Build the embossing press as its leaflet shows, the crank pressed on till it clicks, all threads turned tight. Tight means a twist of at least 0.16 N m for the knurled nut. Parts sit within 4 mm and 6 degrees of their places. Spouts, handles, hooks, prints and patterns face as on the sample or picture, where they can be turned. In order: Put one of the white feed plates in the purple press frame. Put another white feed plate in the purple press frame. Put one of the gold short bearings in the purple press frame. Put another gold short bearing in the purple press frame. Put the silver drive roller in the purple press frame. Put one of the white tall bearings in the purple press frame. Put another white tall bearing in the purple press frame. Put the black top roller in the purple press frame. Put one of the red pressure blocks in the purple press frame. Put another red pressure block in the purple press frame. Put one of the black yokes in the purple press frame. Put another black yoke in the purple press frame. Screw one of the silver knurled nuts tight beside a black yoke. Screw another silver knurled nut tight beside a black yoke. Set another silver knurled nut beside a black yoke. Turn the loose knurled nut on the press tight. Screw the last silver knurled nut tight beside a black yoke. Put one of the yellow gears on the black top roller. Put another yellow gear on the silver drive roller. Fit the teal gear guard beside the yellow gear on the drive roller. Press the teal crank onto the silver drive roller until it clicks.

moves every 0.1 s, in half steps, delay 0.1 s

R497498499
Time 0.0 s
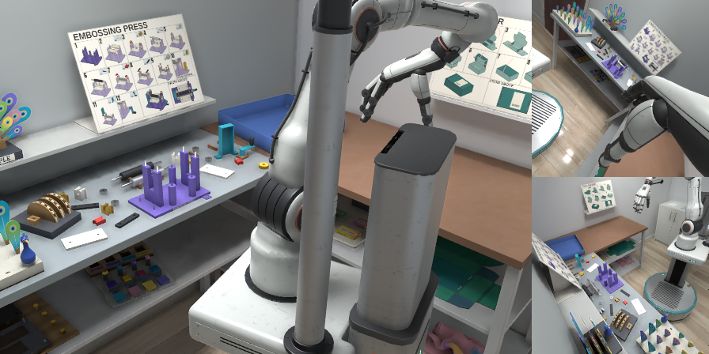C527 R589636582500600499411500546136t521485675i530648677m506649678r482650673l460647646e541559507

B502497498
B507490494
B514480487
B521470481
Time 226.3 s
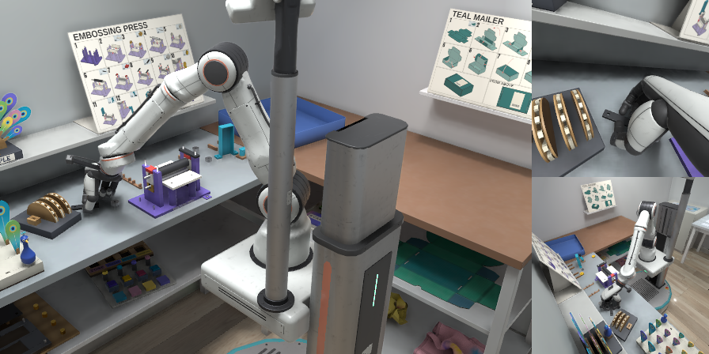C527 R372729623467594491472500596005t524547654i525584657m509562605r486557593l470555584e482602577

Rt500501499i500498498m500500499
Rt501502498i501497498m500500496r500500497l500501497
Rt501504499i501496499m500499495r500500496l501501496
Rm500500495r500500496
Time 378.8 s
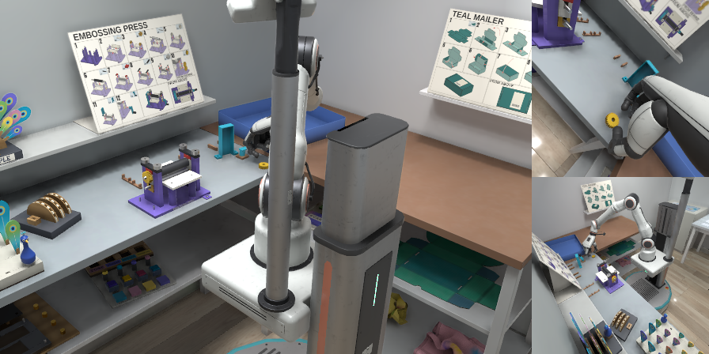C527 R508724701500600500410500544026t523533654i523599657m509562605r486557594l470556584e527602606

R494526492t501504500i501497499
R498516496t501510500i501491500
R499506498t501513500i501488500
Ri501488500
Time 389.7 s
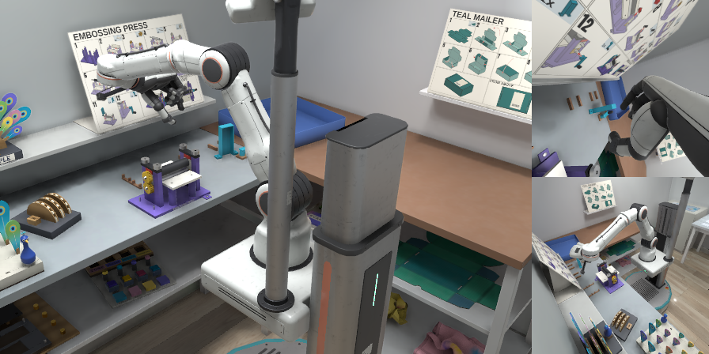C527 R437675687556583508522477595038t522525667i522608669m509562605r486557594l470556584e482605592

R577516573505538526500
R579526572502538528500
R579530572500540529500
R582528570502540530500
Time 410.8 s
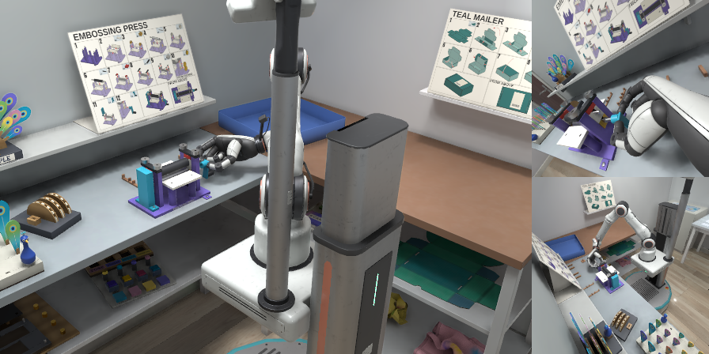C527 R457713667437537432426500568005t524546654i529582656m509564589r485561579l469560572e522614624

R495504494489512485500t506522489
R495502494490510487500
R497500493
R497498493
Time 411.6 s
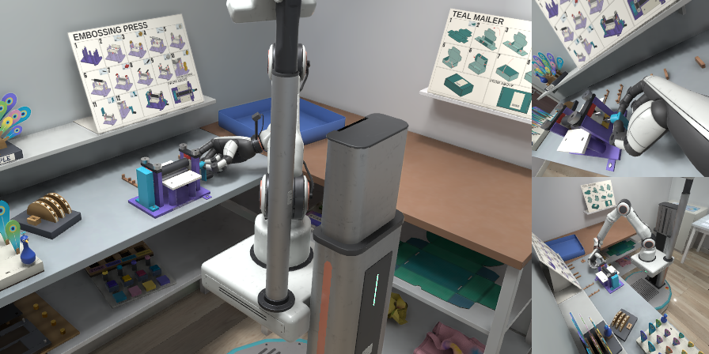C527 R455714664436538433431511572005t526546654i529582657m509564589r485561579l469560572e520611619

R493498490
R492498488
R491498489
R491498491
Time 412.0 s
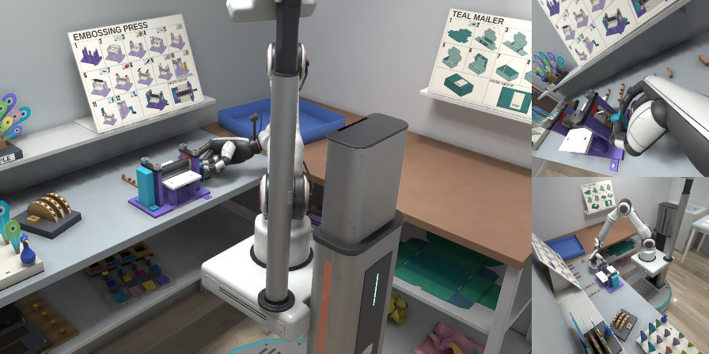C527 R453714662436539433431511572005t526546654i529582657m509564589r485561579l469560572e520610618

R494498492
R497498493
Rt505522490i501479488
hold
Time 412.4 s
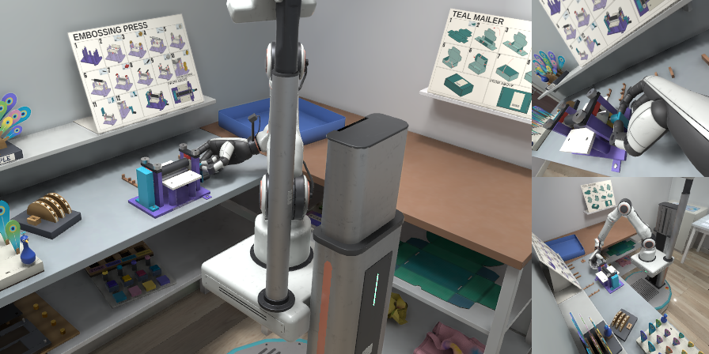C527 R452714661436539433431511572005t525546654i529582657m509564589r485561579l469560572e519609617

hold
R499500498i503480489
R500500500
hold
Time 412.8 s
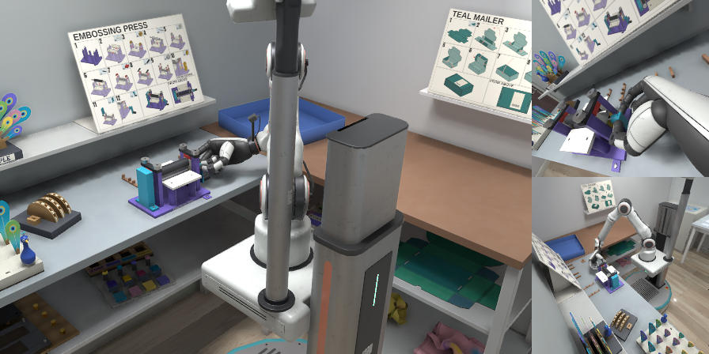C527 R452714661437538433431511571005t526546654i530582657m509564589r485561579l469560572e519609618

Ri499478487
hold
hold
Rt505522490i502479488
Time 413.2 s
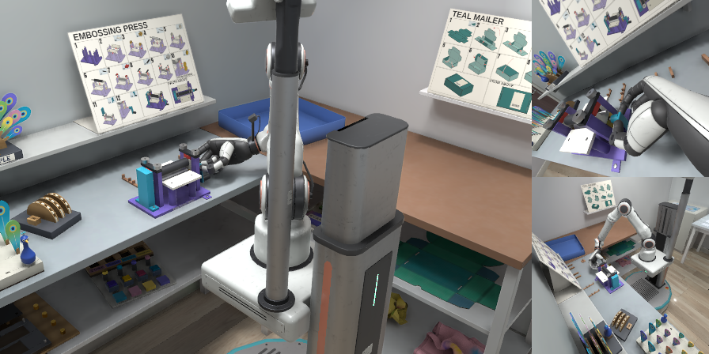C527 R452714661436538433431511572005t526546654i527582657m509564589r485561579l469560572e519609618

R503498501
R507498506
hold
R503498501
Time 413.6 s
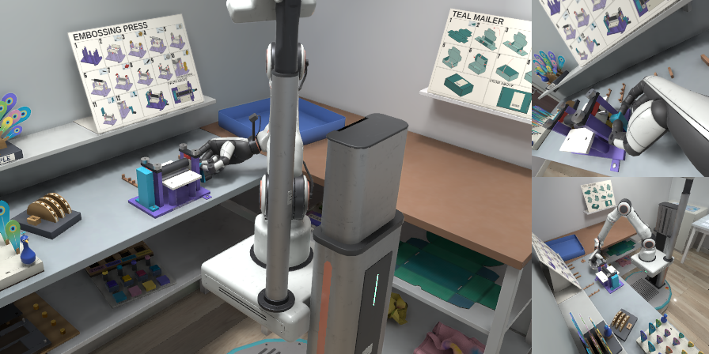C527 R453714662437539433431511571005t528546654i526582657m509564589r485561579l469560572e519610618

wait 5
Rt502521491
Rt502517493i503483490
Rt501507498i501493497
Rt501500500i500500501
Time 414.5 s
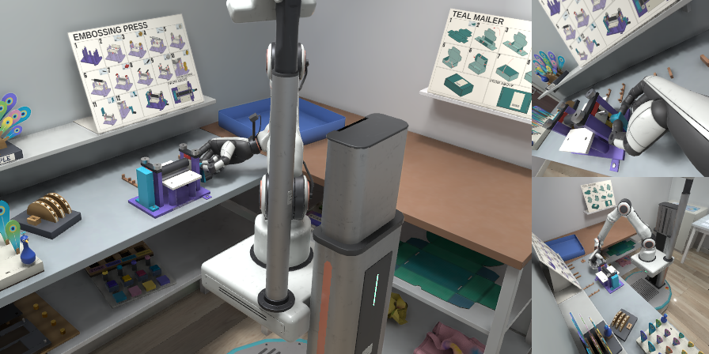C527 R453714662437539433431511571005t527546654i526582657m509564589r485561579l469560572e520610618

Rt500499500i500501500
Rt500498500i500501499
R499500498t500498500i500502499
Rt500495500i500505499m500499502r500499501l500499501
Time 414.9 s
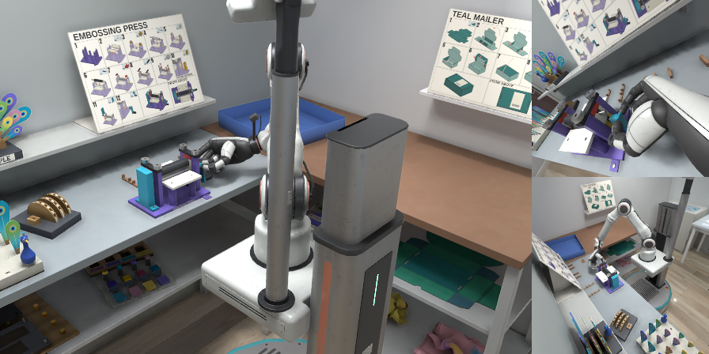C527 R453714662436538433431511572009t528544654i526585658m509564589r485561579l469560572e520610618

Rt498493501i499508499m500499508r500498506l501497504
Rt497495500i499506499m500497510r500498505l502496506
Rt497500500i499502500m500498510r500498509l501499506
Rt499503500m500500508l500499504
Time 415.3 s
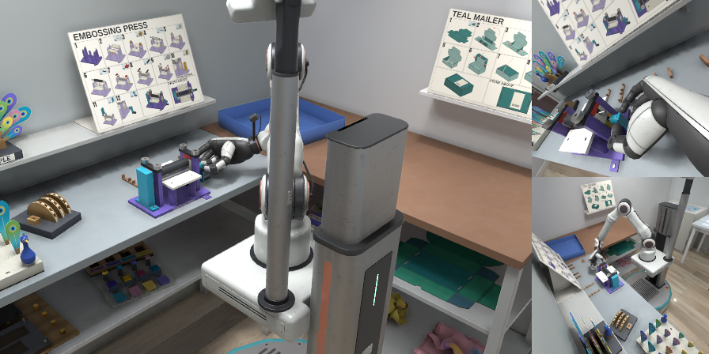C527 R453714662436538433431511572018t526538655i525592657m509562596r485559584l469557576e520610618

R503498503r500499506
R510494507t500502500m500501503l501500502
R515482513r500500503l501500502
R520470520t499498500i499503499l501500502
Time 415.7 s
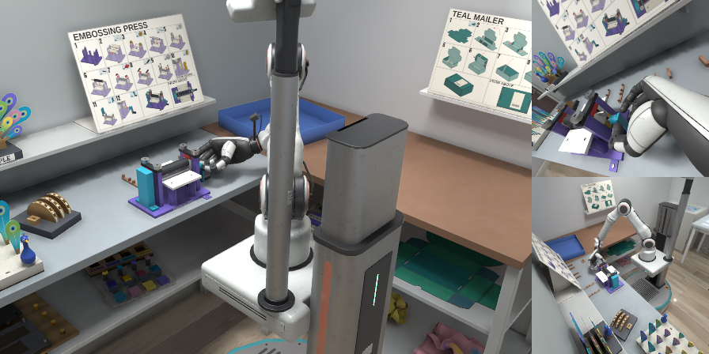C527 R454714663436538433431511572015t525541655i525592657m509562604r486557592l469556581e520610618

R527456525t499492500i499508499l500500502
R528442527t495488508i497513508l500500502
R527438525t495487515i497515518
R523446522t498487518i498515519
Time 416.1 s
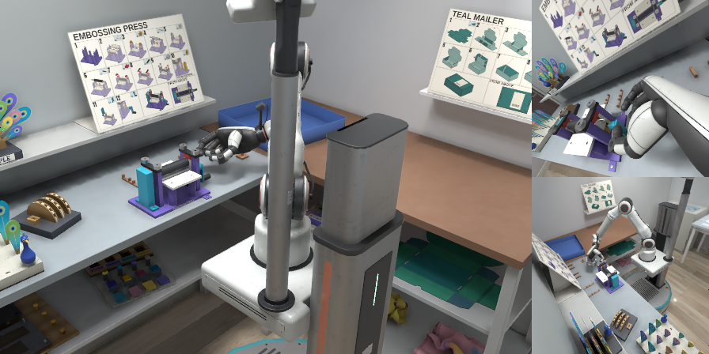C527 R459705669436539433431511572027t523533657i523601659m509562605r486557594l469556584e522608616

R516458517t502488513i500509511
R509472509t502492506i501504503
R503486503
Rt502499500i500501500
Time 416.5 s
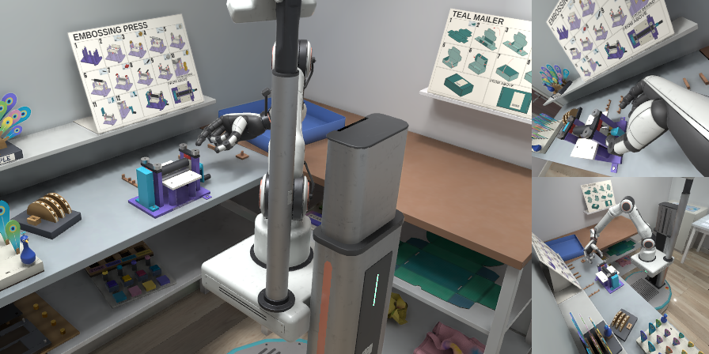C527 R463696672436539433431511572051t522517676i521616678m509562605r486557594l469556584e523606613

Rt502499500
R501500497t499499500
Rt498500500
hold
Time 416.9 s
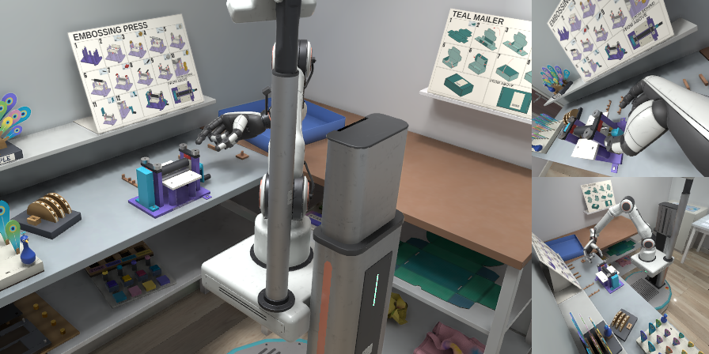C527 R463695673436539433431511572052t523516676i521617678m509562605r486557594l469556584e523606613

hold
hold
hold
hold
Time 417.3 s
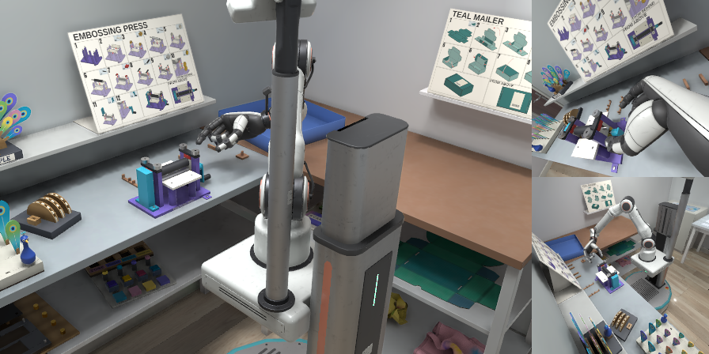C527 R463695673436538433431511572052t522516676i521617678m509562605r486557594l469556584e523606613

hold
hold
hold
hold
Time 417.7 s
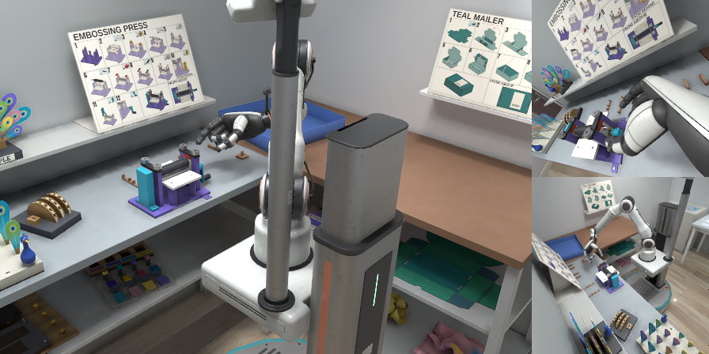C527 R463695673436538433431511572052t522516676i521617678m509562605r486557594l469556584e523606613

done
